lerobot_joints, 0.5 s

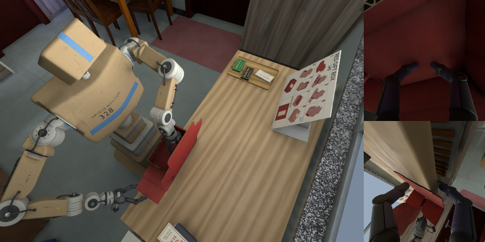R joints 69 77 -112 115 3 -1 -67, 401 -277 0, 57 60 -56, -81 27 -52, 64, tips 0 -41 146, 0 40 147. L joints 102 -6 -113 79 -64 2 69, 439 20 19, 20 -6 -98, 30 95 0, 25, tips 0 22 146, 0 -20 146. Torso joints 416. Base. Camera 701 -179 962, -32 33 -89, 83 54 -10
{"right_j1.pos": 69.1, "right_j2.pos": 76.9, "right_j3.pos": -112.1, "right_j4.pos": 115.5, "right_j5.pos": 3.2, "right_j6.pos": -0.7, "right_j7.pos": -66.6, "right_grip.pos": 51, "right_thumb_x.pos": 0.0, "right_thumb_y.pos": -40.6, "right_thumb_z.pos": 146.0, "right_index_x.pos": 0.0, "right_index_y.pos": 40.1, "right_index_z.pos": 147.0, "left_j1.pos": 101.6, "left_j2.pos": -6.3, "left_j3.pos": -112.5, "left_j4.pos": 78.6, "left_j5.pos": -63.9, "left_j6.pos": 1.8, "left_j7.pos": 68.8, "left_grip.pos": 20, "left_thumb_x.pos": 0.0, "left_thumb_y.pos": 21.5, "left_thumb_z.pos": 145.9, "left_index_x.pos": 0.0, "left_index_y.pos": -20.5, "left_index_z.pos": 146.5, "t1.pos": 416.3, "forward.pos": 0.0, "left.pos": 0.0, "turn_left.pos": 0.0}

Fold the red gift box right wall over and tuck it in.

{"right_j1.pos": 73.5, "right_j2.pos": 77.1, "right_j3.pos": -107.6, "right_j4.pos": 107.5, "right_j5.pos": -7.2, "right_j6.pos": 18.5, "right_j7.pos": -43.4, "right_grip.pos": 51, "right_thumb_x.pos": 0.0, "right_thumb_y.pos": -40.8, "right_thumb_z.pos": 146.1, "right_index_x.pos": 0.0, "right_index_y.pos": 40.5, "right_index_z.pos": 147.0, "left_j1.pos": 101.1, "left_j2.pos": -6.4, "left_j3.pos": -112.9, "left_j4.pos": 78.2, "left_j5.pos": -63.6, "left_j6.pos": 1.7, "left_j7.pos": 68.6, "left_grip.pos": 25, "left_thumb_x.pos": 0.0, "left_thumb_y.pos": 22.1, "left_thumb_z.pos": 146.1, "left_index_x.pos": 0.0, "left_index_y.pos": -26.5, "left_index_z.pos": 148.5, "t1.pos": 416.0, "forward.pos": 0.1, "left.pos": 0.0, "turn_left.pos": 0.0}
